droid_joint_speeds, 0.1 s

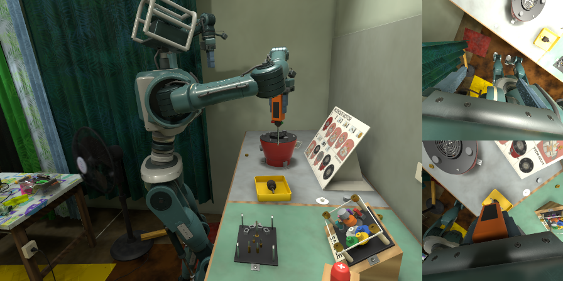R joints 100 29 -82 93 -80 102 24, 461 -100 333, -1 1 -100, 68 -74 -1, 42. L joints 6 131 41 115 -31 104 -133, 247 251 523, 0 0 -100, 0 -100 0, 110. Torso joints 472. Base. Camera 79 -1050 541, 10 95 -30, 99 -13 -8

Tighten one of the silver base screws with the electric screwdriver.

[0.01, 0.00, 0.00, 0.03, 0.00, 0.00, 0.02, 0.71, 0.02, -0.01, 0.00, 0.01, 0.00, 0.01, 0.01, 0.00, 0.000, 0.024, 0.050, 0.31]
